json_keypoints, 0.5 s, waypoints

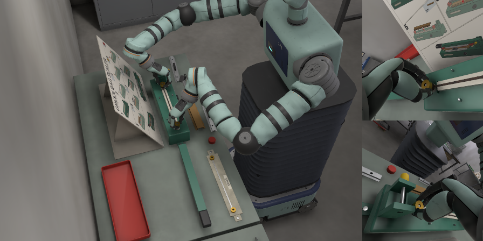R 519 -148 89, 0 1 -100, -87 50 1, 13, tips 13 25 104, 18 52 105, 3 50 105. L 519 76 88, 1 0 -100, -87 -50 -1, 13, tips 11 -26 104, 18 -52 105, 3 -51 104. Base. Camera 743 1011 1245, -16 -62 -76, -96 28 -3
{"right": {"points": [519.3, -149.2, 208.8, 533.4, -156.2, 88.6, 504.6, -139.6, 88.9], "thumb": [12.8, 25.3, 104.5], "index": [17.8, 52.3, 105.1], "middle": [3.2, 50.2, 104.7]}, "left": {"points": [518.5, 76.1, 208.0, 505.1, 67.9, 87.8, 533.9, 84.3, 88.1], "thumb": [11.4, -25.8, 103.9], "index": [18.2, -52.5, 104.9], "middle": [3.0, -50.6, 104.3]}, "base": [0.0, 0.0, 0.000]}

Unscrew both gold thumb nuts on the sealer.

{"right": {"points": [518.3, -147.5, 209.3, 528.1, -150.5, 89.3, 508.8, -145.2, 89.3], "thumb": [15.0, 44.3, 97.4], "index": [17.0, 39.2, 100.3], "middle": [3.7, 45.5, 102.4]}, "left": {"points": [518.7, 74.9, 208.7, 511.5, 68.1, 88.7, 525.9, 82.1, 88.7], "thumb": [15.9, -43.4, 97.9], "index": [17.1, -41.1, 100.5], "middle": [3.4, -45.9, 102.3]}, "base": [0.0, 0.1, 0.000]}
